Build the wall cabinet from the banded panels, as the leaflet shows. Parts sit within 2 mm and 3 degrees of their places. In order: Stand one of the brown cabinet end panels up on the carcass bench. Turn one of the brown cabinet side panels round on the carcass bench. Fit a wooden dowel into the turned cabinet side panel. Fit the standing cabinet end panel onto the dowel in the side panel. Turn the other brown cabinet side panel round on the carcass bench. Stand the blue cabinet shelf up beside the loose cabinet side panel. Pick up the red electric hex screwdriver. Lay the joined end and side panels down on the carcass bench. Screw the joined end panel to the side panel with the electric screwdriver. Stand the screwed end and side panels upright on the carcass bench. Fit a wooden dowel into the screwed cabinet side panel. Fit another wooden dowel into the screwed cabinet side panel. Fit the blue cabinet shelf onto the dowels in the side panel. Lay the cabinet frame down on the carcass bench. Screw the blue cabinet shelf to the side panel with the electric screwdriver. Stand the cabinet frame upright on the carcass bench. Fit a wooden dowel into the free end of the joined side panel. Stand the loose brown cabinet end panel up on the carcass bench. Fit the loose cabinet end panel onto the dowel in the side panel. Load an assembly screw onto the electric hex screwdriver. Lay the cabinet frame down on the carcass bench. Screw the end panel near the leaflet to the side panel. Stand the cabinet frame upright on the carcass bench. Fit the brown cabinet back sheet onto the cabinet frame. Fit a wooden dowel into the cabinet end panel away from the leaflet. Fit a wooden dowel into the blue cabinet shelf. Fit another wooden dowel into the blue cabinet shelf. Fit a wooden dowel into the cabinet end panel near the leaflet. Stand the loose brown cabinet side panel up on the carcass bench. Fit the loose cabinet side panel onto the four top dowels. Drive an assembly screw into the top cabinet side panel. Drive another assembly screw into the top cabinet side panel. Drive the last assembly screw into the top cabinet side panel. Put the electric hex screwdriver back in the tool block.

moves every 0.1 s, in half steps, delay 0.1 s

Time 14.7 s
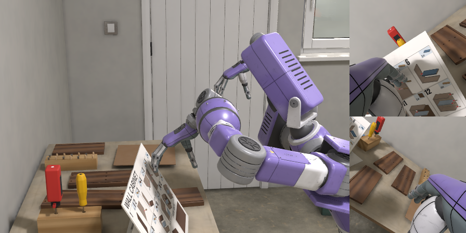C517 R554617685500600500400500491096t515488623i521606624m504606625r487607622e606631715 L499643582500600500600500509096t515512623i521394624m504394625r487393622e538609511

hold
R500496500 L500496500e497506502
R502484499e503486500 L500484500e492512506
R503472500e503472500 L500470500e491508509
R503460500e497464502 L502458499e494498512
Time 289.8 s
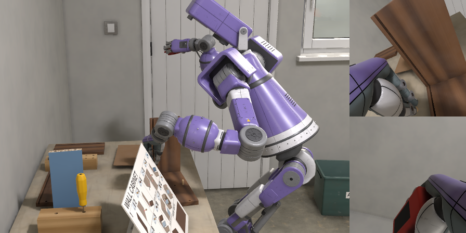C517 R496602854466534588406483470035t503522622i521569625m505575626r486565622e561655826 L483673661496600509549510414000t515460625i524451625m506447626r490460561e565641623

L532552483494500497500
L513546493
L502528498
L500510500
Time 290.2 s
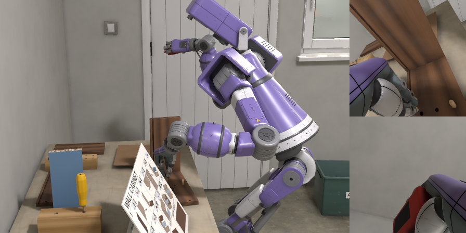C517 R496602854466534588406483470035t503522622i521569625m505575626r486565622e561655826 L491684656498600503550504414000t515460625i524451625m506447626r490460561e574642627

hold
hold
L498504502494498495500
L496510502491498491500
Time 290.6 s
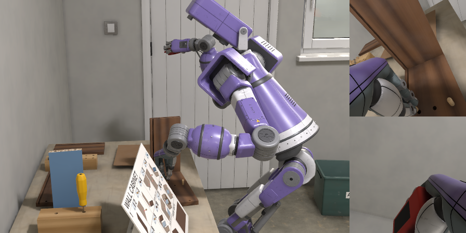C517 R496602854466534588406483470035t503522622i521569625m505575626r486565622e561655826 L491685656498600503550504414000t515460625i524451625m506447626r490460561e574642627

L496510502493500493500
L498510502496500496500
L498510502
L500510500
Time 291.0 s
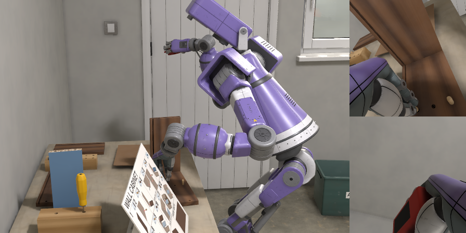C517 R496602854466534588406483470035t503522622i521569625m505575626r486565622e561655826 L491687657503600498551497414000t515460625i524451625m506447626r490460561e571641625

hold
hold
hold
hold
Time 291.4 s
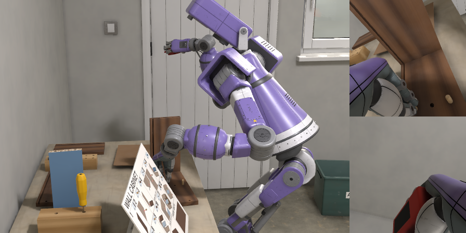C517 R496602854466534588406483470035t503522622i521569625m505575626r486565622e561655826 L491688657503600498551497414000t515461625i524451625m506448626r490460561e571642625

hold
L500502500
L500504500
L500506500500502498500
L500508498
hold
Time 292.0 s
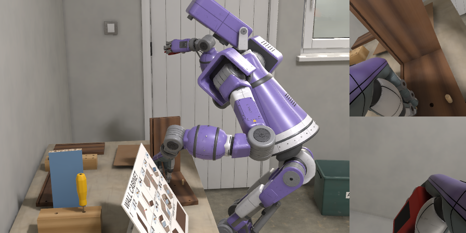C517 R497602854466534588406483470035t503522622i521569625m505575626r486565622e561655826 L491689657504600498550497414000t515461625i524451625m506448625r490460561e571642625

hold
hold
L500500500
hold
hold
hold
L500500500
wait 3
Lm500502499r500499499
Lt500498499i500498501m500499500r500499501
Lt500503500i501491501m500494500r500500503
Lt500506500i501491500m500491500r500501505
Lt500507500i500487500m500491501
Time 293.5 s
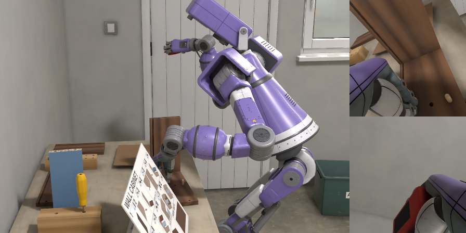C517 R496602854466534588406483470035t503522622i521569625m505575626r486565622e561655826 L491689656504600498550496414001t515463625i524448626m506445625r490459563e571642625

Li500490498m500495500
Lt500502500i500495500m500499500
hold
hold
hold
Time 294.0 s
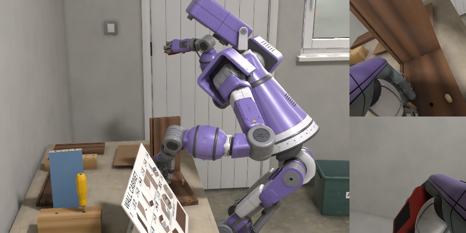C517 R496602854466534588406483470035t503522622i521569625m505575626r486565622e561655826 L491689657504600498550496414015t515468625i524438626m506438625r490460566e570642625

L500488498
L500478500
L495482511
L488490521
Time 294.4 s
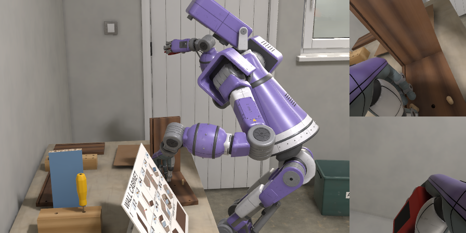C517 R496602854466534588406483470035t503522622i521569625m505575626r486565622e561655826 L491686657504600498550496414015t515468625i524438626m506439625r490460566e570641625

L490502517
L495512508
L500518502
L500520500
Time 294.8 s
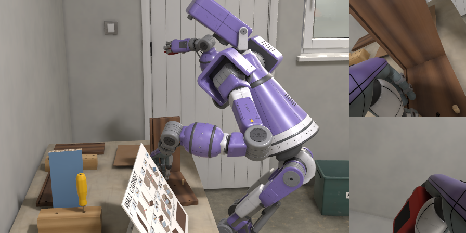C517 R496602854466534588406483470035t503522622i521569625m505575626r486565622e561655826 L489686660504600498550496414015t515469625i524438626m506439625r490460566e568641624

L500524500
L500528500t500499500
hold
L502522498t500498500
